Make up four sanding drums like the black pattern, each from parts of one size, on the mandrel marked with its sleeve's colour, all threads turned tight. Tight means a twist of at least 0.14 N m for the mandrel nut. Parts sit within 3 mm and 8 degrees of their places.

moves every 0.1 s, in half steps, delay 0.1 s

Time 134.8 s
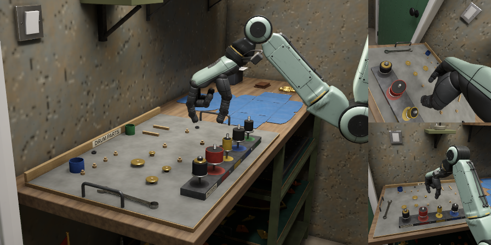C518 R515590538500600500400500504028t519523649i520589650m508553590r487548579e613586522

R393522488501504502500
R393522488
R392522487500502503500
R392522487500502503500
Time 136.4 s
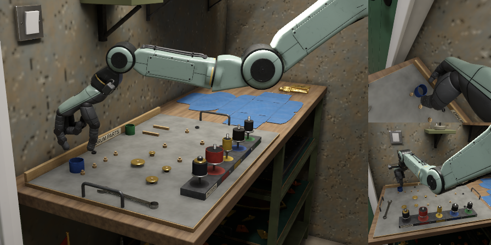C518 R433608528501600500401501511028t519523649i520589650m508553590r487548579e549553523

hold
R500502503
hold
hold
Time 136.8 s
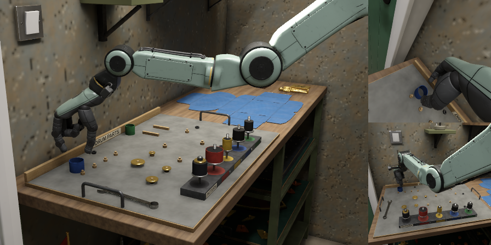C518 R432609528500600500401500511028t519523649i520589650m508553590r487548579e548552523

hold
hold
R502514499
R502526499
R502532499
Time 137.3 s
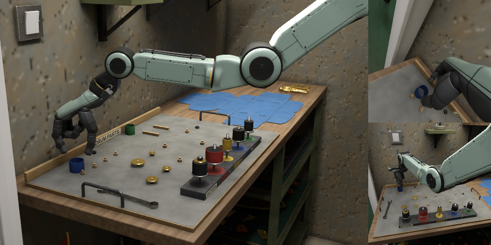C518 R432611528500600500401500511028t519523649i520589650m508553590r487548579e548552523

R500532500
R500526500
R500516500
R500508500
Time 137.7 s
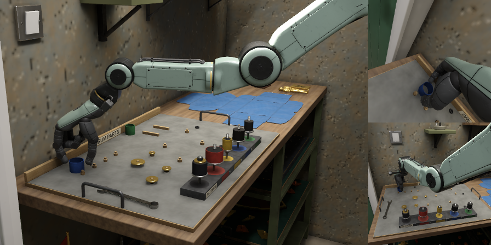C518 R432618528500600500401500511028t519523649i520589650m508553590r487548579e548552523

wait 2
Rt500503500i500499500
Rt500506500i500496500
hold
Rt500505500i500496500
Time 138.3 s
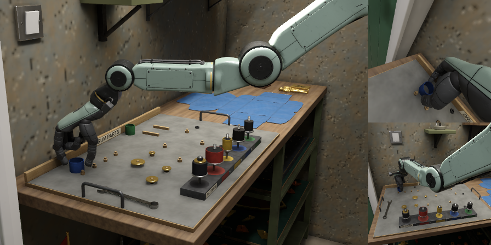C518 R432618528500600500401500511025t519526649i520588650m508553590r487548579e548551523

Rt500504500i500496500
Rt500504500i500496500
Rt500501500i500498500
Rt500502499i500497499m500500497r500500498
Rt500504499i500495499m500499496r500500496
Rt500505499
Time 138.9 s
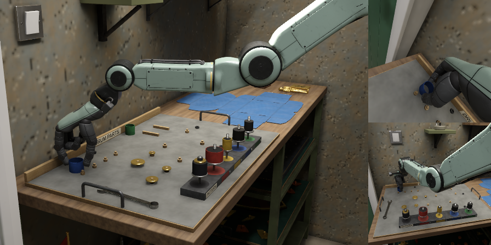C518 R432618528500600500401500511020t519530649i520584650m508553589r487548579e548551523

Rm500500496r500500497
Rr500501498
Rr500501498
R500496500
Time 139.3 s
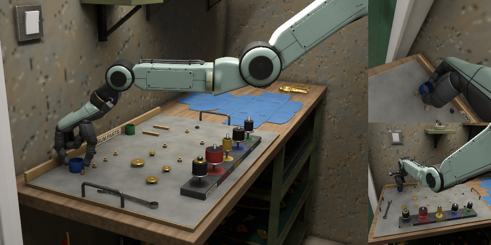C518 R432618528500600500401500511019t519530649i520584650m508553584r487549575e548551523

R501482502
R505468503
R525462508
R544466512499498498500
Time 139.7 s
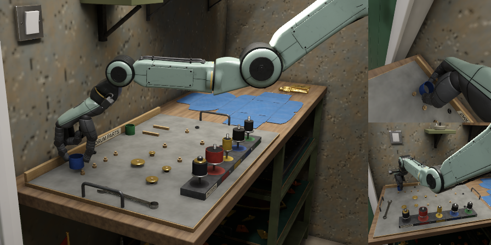C518 R432614528499600500401499511019t519530649i520584650m508553583r487549574e549553523

R560472518
R571476521502496499500
R579482522
R589484524499496498500
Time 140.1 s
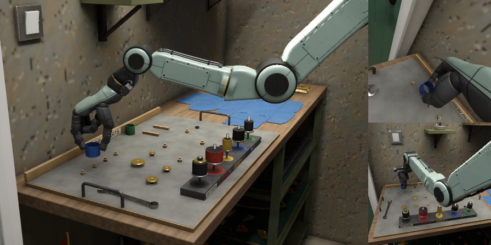C518 R444608532499600500400499510019t519530649i520584650m508553583r487549573e560563525

R600484528499494498500
R602484531500494497500
R602484531500496497500
R602484531500496497500
